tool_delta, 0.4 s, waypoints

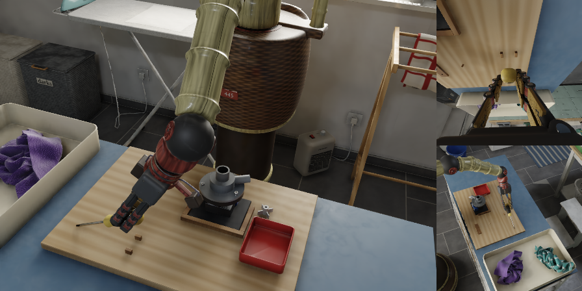R -163 643 627, -48 86 18, -34 0 -94, 32. Camera 759, 2 59 81, 100 -4 0

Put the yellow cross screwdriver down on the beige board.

R539500532500502500468
